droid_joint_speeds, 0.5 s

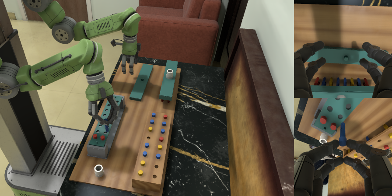R joints -18 -28 46 98 109 131 102, 435 -188 881, 28 -32 -90, 76 65 0, 11, tips 18 -14 146, 18 13 146, -18 8 144, -18 -6 143. L joints 4 -12 30 94 121 147 27, 426 223 823, 0 0 -100, 0 100 0, 71, tips 18 43 146, 18 -43 146, -18 -43 146, -18 43 146. Torso joints 721. Base. Camera 668 -792 1597, -11 72 -69, 98 18 4

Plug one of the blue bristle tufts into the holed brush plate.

[-0.04, -0.04, -0.03, 0.04, 0.01, -0.02, 0.06, 1.00, 0.000, 0.000, 0.000, 0.000, 0.000, 0.000, 0.000, 0.000, 0.000, 0.000, 0.000, 0.000, 0.00, 0.00, 0.00, 0.00, 0.00, 0.00, 0.00, 0.44, 0.000, 0.000, 0.000, 0.000, 0.000, 0.000, 0.000, 0.000, 0.000, 0.000, 0.000, 0.000, 0.000, 0.000, 0.000, 0.000]
